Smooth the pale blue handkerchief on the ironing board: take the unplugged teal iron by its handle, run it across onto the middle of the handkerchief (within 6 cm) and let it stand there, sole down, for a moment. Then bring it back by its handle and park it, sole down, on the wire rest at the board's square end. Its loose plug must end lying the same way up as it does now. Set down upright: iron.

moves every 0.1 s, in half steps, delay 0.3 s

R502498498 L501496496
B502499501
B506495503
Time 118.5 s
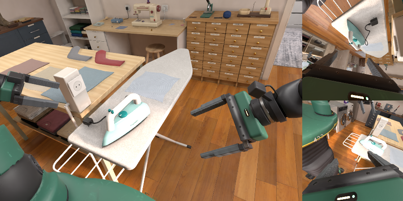C539 R521596335421558518494463593110e546505271 L407585382577556530466496594110e401500319

R502498498 B511490506
R506498497 L506496499 B517485509
B522481512
B528477515
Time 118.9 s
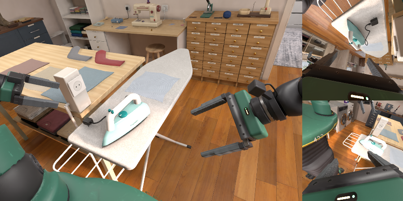C539 R522596337421559517493464593110e549505273 L407586383577556531465496594110e403500320

B533473517
B538469519
B542466522
B545463524
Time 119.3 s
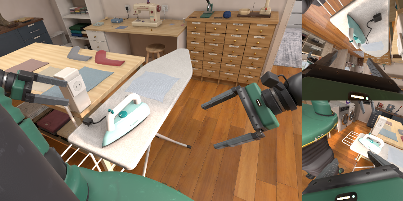C539 R534596344420558514489463592110e562505281 L417585385575556534461496592110e415500322

B548461525
B551459527
B554457528
B555455529
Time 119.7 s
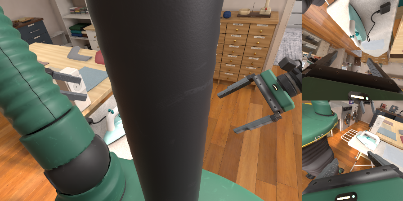C539 R551596357419558508483464591110e583505297 L432585390573556539455496589110e434500327

B556455529
B556455529
B555456529
B554456528
